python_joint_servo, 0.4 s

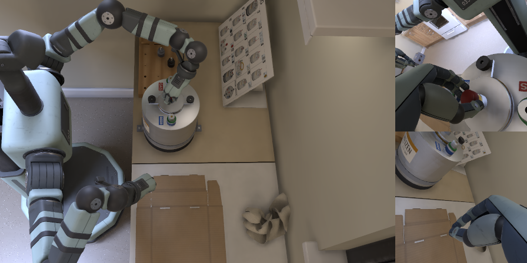R joints 159 78 68 133 78 -26 -60, 360 -265 1047, 0 0 -100, 83 56 0, 0, tips 13 37 104, 14 46 105, 5 37 57, -8 35 50. L joints 129 10 35 66 -26 -89 -88, 488 54 1041, 0 1 -100, 73 69 1, 24, tips 23 -21 104, 19 -59 106, 4 -55 105, -8 -36 47. Torso joints 653. Base. Camera 372 -599 2264, 14 38 -91, 99 -14 9
right.servo_j([2.779, 1.364, 1.180, 2.319, 1.364, -0.454, -1.048])
right.gripper.move(0.000)
right.move_thumb(0.013, 0.037, 0.104)
right.move_index(0.014, 0.046, 0.105)
right.move_middle(0.005, 0.037, 0.057)
right.move_ring(-0.008, 0.035, 0.050)
left.servo_j([2.260, 0.182, 0.606, 1.143, -0.459, -1.560, -1.537])
left.gripper.move(0.024)
left.move_thumb(0.023, -0.021, 0.104)
left.move_index(0.019, -0.059, 0.106)
left.move_middle(0.004, -0.055, 0.105)
left.move_ring(-0.008, -0.036, 0.047)
torso.move(0.653)
base.move(0.000, 0.000, 0.000)

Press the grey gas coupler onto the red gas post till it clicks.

right.servo_j([2.779, 1.362, 1.181, 2.320, 1.363, -0.454, -1.045])
right.move_thumb(0.013, 0.039, 0.103)
right.move_index(0.014, 0.044, 0.104)
left.servo_j([2.285, 0.224, 0.628, 1.129, -0.448, -1.617, -1.518])
left.gripper.move(0.049)
left.move_thumb(0.013, -0.009, 0.104)
left.move_index(0.020, -0.070, 0.106)
left.move_middle(0.005, -0.069, 0.105)
left.move_ring(-0.008, -0.034, 0.055)
